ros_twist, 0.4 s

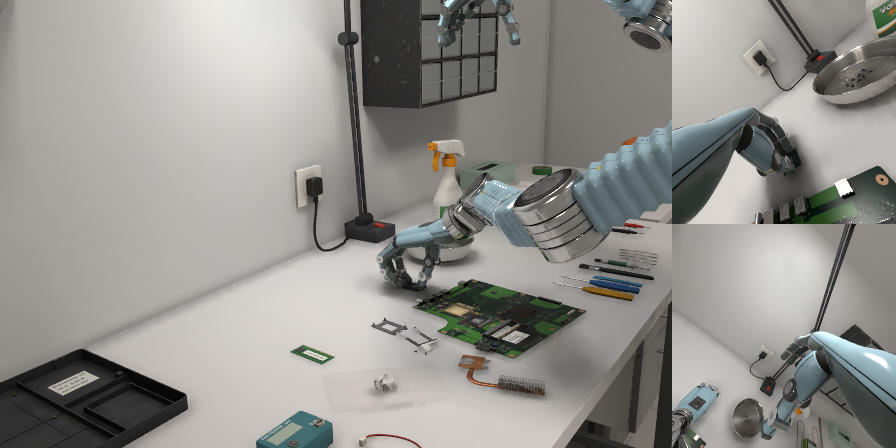R 596 -58 459, 0 0 -100, 100 0 0, 108, tips 16 23 126, 25 155 127, 7 155 127, -11 156 122, -28 156 103. L 679 26 16, 0 -1 -100, -100 2 0, 19, tips 16 -72 126, 25 -107 127, 7 -109 127, -11 -105 123, -27 -108 106. Camera 37 1075 491, 59 -75 -28, -79 -61 -4

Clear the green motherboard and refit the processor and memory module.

right_twist: {linear: {x: 0.000, y: -0.001, z: 0.000}, angular: {x: 0.00, y: 0.00, z: 0.00}}
right_gripper: {position: 0.108}
right_thumb: {thumb_x: 0.000, thumb_y: 0.000, thumb_z: 0.000}
right_index: {index_x: 0.000, index_y: 0.000, index_z: 0.000}
right_middle: {middle_x: 0.000, middle_y: 0.000, middle_z: 0.000}
right_ring: {ring_x: 0.000, ring_y: 0.000, ring_z: 0.000}
right_little: {little_x: 0.000, little_y: 0.000, little_z: 0.000}
left_twist: {linear: {x: -0.040, y: 0.018, z: 0.096}, angular: {x: 0.00, y: 0.00, z: -0.03}}
left_gripper: {position: 0.004}
left_thumb: {thumb_x: 0.000, thumb_y: 0.000, thumb_z: 0.000}
left_index: {index_x: 0.000, index_y: 0.000, index_z: 0.000}
left_middle: {middle_x: 0.000, middle_y: 0.000, middle_z: 0.000}
left_ring: {ring_x: 0.000, ring_y: 0.000, ring_z: 0.000}
left_little: {little_x: 0.000, little_y: 0.000, little_z: 0.000}
